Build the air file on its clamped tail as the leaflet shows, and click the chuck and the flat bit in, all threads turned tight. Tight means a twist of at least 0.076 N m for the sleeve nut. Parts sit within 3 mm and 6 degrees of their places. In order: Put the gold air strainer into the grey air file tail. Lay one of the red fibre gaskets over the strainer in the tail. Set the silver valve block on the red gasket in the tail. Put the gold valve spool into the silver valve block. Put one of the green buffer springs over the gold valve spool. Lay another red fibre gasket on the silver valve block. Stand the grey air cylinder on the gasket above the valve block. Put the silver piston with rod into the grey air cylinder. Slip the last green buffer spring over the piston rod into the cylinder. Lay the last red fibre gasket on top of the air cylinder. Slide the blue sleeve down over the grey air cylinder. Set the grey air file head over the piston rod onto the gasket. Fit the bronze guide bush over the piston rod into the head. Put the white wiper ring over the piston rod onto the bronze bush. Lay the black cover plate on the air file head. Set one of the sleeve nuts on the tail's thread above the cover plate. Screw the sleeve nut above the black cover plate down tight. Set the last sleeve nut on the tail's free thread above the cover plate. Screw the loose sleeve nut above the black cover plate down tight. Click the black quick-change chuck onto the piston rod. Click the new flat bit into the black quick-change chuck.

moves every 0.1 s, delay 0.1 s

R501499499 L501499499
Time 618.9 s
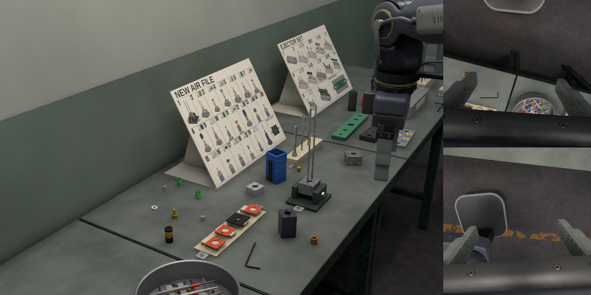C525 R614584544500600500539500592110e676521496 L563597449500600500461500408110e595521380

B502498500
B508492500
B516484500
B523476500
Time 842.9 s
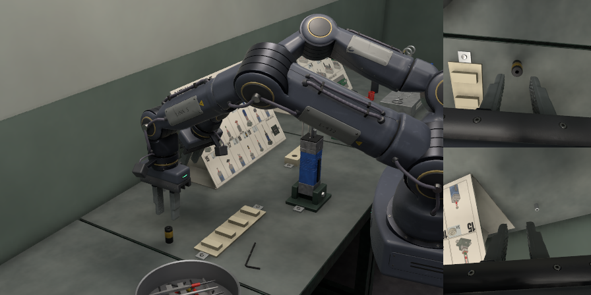C525 R471656576466586539424500435025e556574583 L463661518500600500417500556035e516565473

R479513499500483501500
R481517502500488501500
R486518504500494501500
R493511503
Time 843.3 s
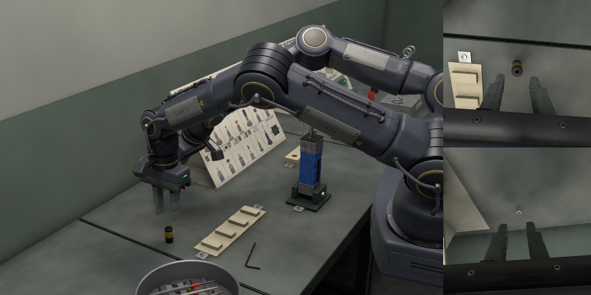C525 R461662576457585530442500418025e554581584 L463661518500600500417500556035e516565473

R500502501
hold
hold
hold
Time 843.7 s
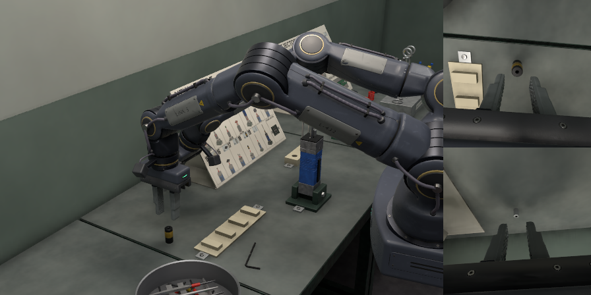C525 R459665577456585530444500417025e553584583 L463661518500600500417500556035e516565473

hold
R501499501 L501499501
R502499501
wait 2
R496506503
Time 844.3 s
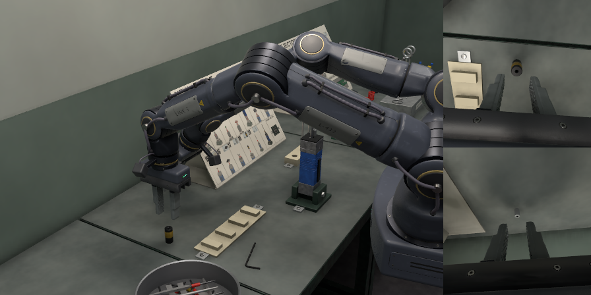C525 R460665577456585530444500417025e554584584 L463661518500600500417500556035e516565473

R491515506
R489521508
R489520508
R492517506
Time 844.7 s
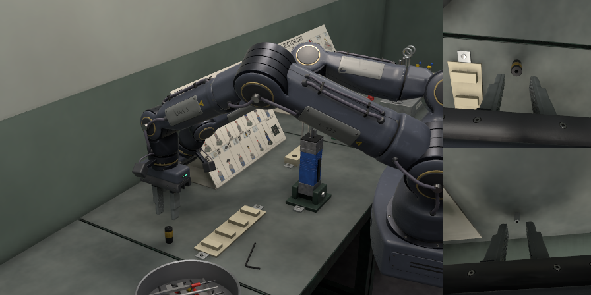C525 R455672580456585530444500417025e552590582 L463661518500600500417500556035e516565473

R495511503
R498505502
hold
hold
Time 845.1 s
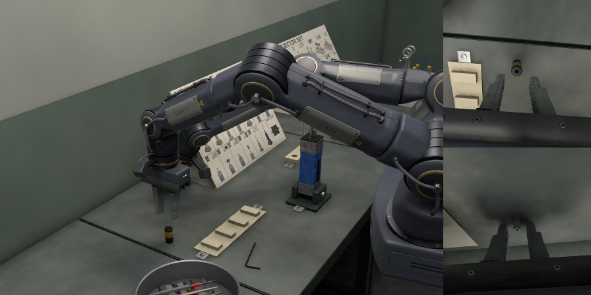C525 R453677582456585530444500417025e550597579 L463661518500600500417500556035e516565473

R502499500500500500475
hold
R501499500
hold
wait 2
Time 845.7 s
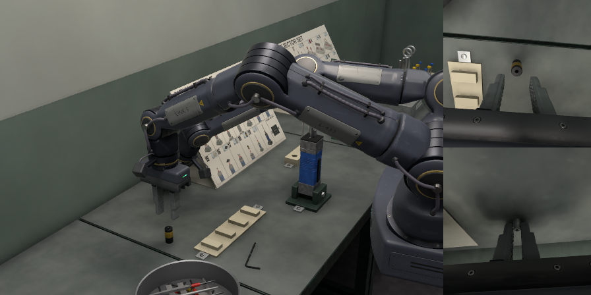C525 R453677582456585530444500417009e550597579 L463661518500600500417500556035e516565473

hold
hold
R502484499
R503468498e503483506
R508457494500502500500e505473506
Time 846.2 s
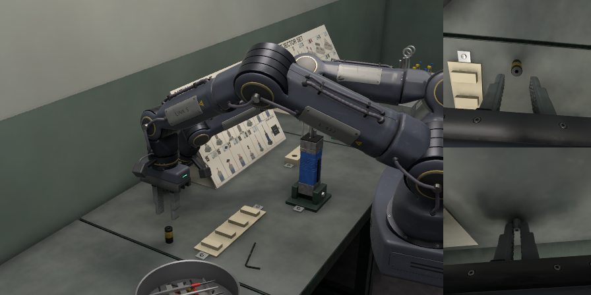C525 R453675582456585530444500417009e550595580 L463662518500600500417500556035e516565473

R515453489500504500500e507466505
R520451485500506500500
R522451483500507500500
R522452482500507500500
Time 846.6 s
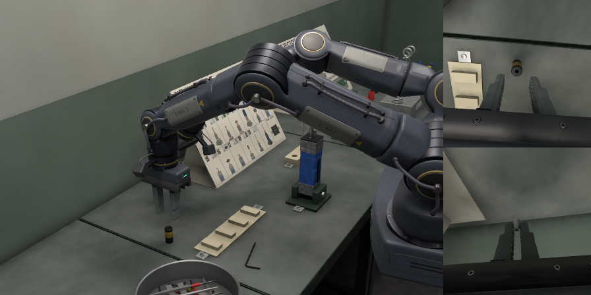C525 R458655577458585532439500420009e554580582 L463662518500600500417500556035e516565473

R521453483500507499500
R522453483500507499500e510473495
R525453483500507500500
R532457486500509500500
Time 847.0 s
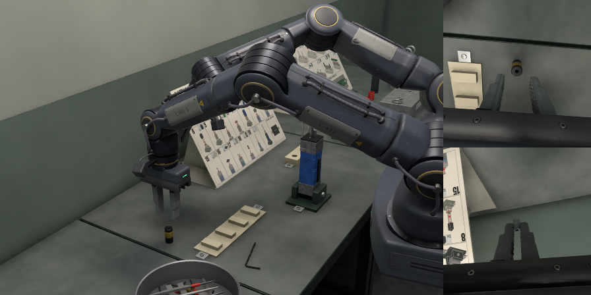C525 R467634569461585536432500427009e559565580 L463661518500600500417500556035e516565473

R539464488500511499500 L502499500
R547474492500513499500
R554484496500515500500
R556493501499516500500e522479508
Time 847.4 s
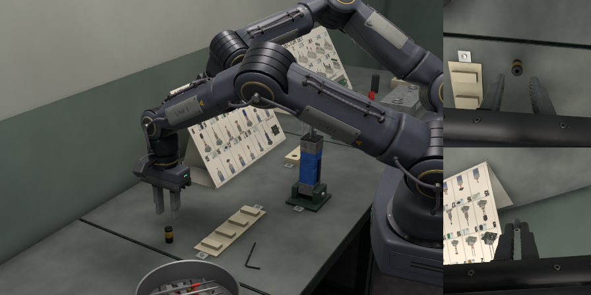C525 R483619563467585542421500439009e567551579 L463661518500600500417500556035e516565473

R557498503499516499500e521483509
R559501503500516499500e521483507
R558501502500516499500
R558500502500516499500
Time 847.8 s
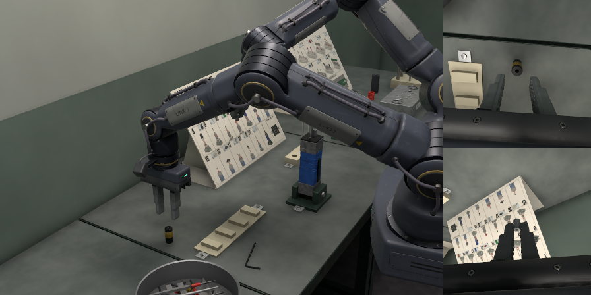C525 R507617563477585548409499458009e578542582 L463661518500600500417500556035e516565473

R558500502500515499500
R558500502499515499500
R558501502499516499500
R553506502500515499500
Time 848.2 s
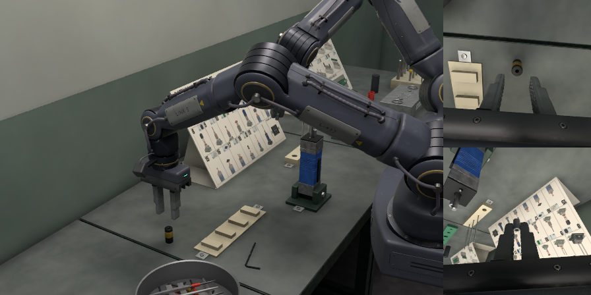C525 R532617563489585552402499480009e589534583 L463661518500600500417500556035e516565473

R546513501500513499500
R528522501e497503502
R510527500500503500500e485509502
R502518499
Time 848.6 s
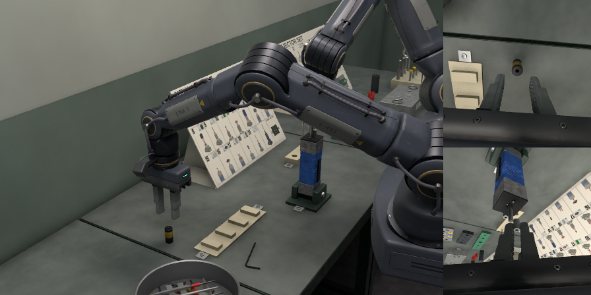C525 R551622563498585553400500497009e594531583 L463661518500600500417500556035e516565473

R501506499
hold
hold
R501508504
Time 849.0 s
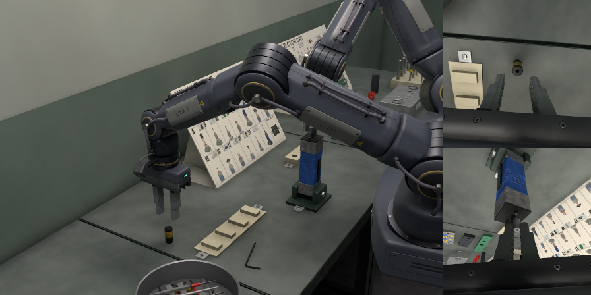C525 R551626562499584554400500498009e591533583 L463661518500600500417500556035e516565473

R501513505
R501516505
R501519505497501499500
R501519506496508500500
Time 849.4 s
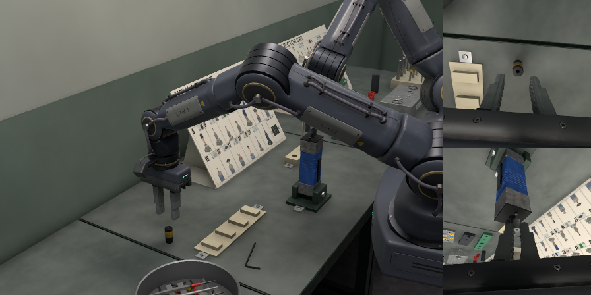C525 R551626562499583555400500498009e590533582 L463661517500600500417500556035e515565473

R501518508496515500500
R502505508500519500500
R503503507502519500500
R503503507502519500500
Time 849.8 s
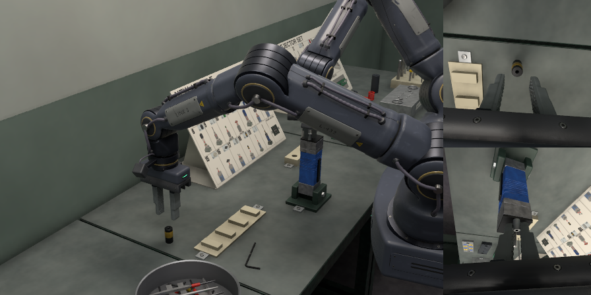C525 R551630562511586550402500520009e587535582 L463661518500600500417500556035e516565473

R503503507501520500500
R503503506501520500500
R503503506502520500500
R503503505502520500500
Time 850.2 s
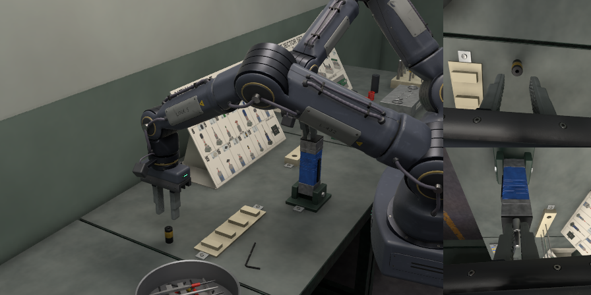C525 R551630562525586545412501548009e584537582 L463661518500600500417500556035e516565473

R503503504501519500500
R503503504501519500500
R503502504501518500500
R503500503500511500500
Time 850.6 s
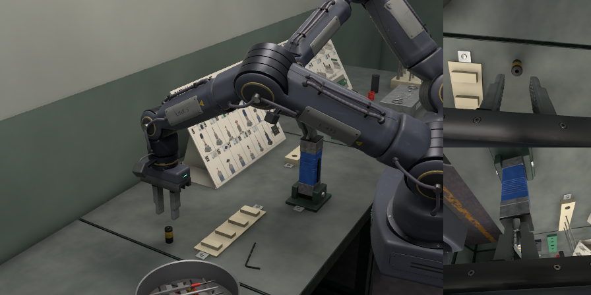C525 R551630562537585537429500571009e582538582 L463661518500600500417500556035e516565473

R504499503
R504498502500501499500
hold
hold
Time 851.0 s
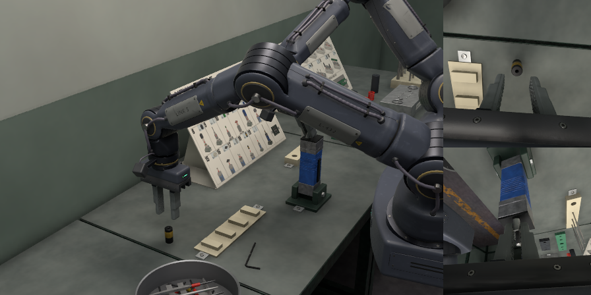C525 R551630563539585534434500575009e582538583 L463661518500600500417500556035e516565473

hold
hold
R504501501
R504502501500500499510
R504502501500500499506
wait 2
R501501500499500501500
